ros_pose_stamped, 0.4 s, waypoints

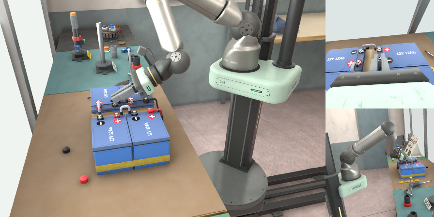R 577 -188 899, 67 -59 -45, -66 -75 0, 8. Camera 1133 392 1312, -70 -51 -50, -58 81 -1
pose: {position: {x: 0.5772, y: -0.1880, z: 0.8989}, orientation: {x: 0.796, y: -0.301, z: 0.492, w: 0.186}}
gripper: {position: 0.0081}

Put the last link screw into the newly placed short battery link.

pose: {position: {x: 0.5773, y: -0.1884, z: 0.8977}, orientation: {x: 0.796, y: -0.301, z: 0.491, w: 0.186}}
gripper: {position: 0.0056}
